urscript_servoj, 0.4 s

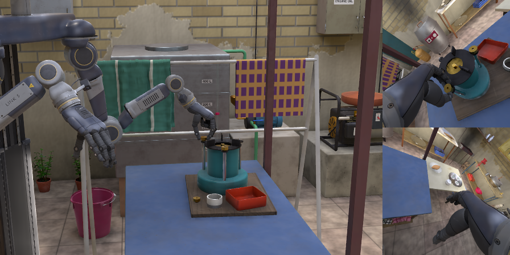R joints 54 57 -66 120 40 -98 40, 463 -203 331, 0 0 -100, 100 0 0, 96, tips 15 -12 123, 21 106 124, 4 106 125, -13 107 122, -28 104 102. L joints 52 21 -9 99 10 -83 -9, 426 499 204, 0 0 -100, -85 -53 0, 18, tips 13 -27 124, 24 -60 125, 6 -59 125, -10 -40 61, -21 -39 55. Torso joints 714. Base. Camera 1268 -1162 735, -46 85 -26, 88 47 -1
servoj([0.9434, 0.9889, -1.1502, 2.0883, 0.6910, -1.7161, 0.7065]) # right
rq_move(0) # right
set_thumb([0.015, -0.012, 0.123]) # right
set_index([0.021, 0.106, 0.124]) # right
set_middle([0.004, 0.106, 0.125]) # right
set_ring([-0.013, 0.107, 0.122]) # right
set_little([-0.028, 0.104, 0.102]) # right
servoj([0.9152, 0.3704, -0.1552, 1.7202, 0.1757, -1.4497, -0.1596]) # left
rq_move(208) # left
set_thumb([0.013, -0.027, 0.124]) # left
set_index([0.024, -0.060, 0.125]) # left
set_middle([0.006, -0.059, 0.125]) # left
set_ring([-0.010, -0.040, 0.061]) # left
set_little([-0.021, -0.039, 0.055]) # left
set_torso([0.714])
set_base([0.000, 0.000, 0.0000])

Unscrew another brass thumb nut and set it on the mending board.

servoj([0.9459, 0.9869, -1.1511, 2.0865, 0.6908, -1.7127, 0.7036]) # right
servoj([0.6780, 0.4328, -0.2160, 1.6407, -0.4253, -1.6620, 0.8337]) # left
rq_move(248) # left
set_thumb([0.016, -0.037, 0.121]) # left
set_index([0.023, -0.055, 0.124]) # left
set_middle([0.006, -0.052, 0.123]) # left
set_ring([-0.010, -0.041, 0.058]) # left
set_little([-0.021, -0.041, 0.053]) # left
set_base([0.000, 0.000, 0.0002])
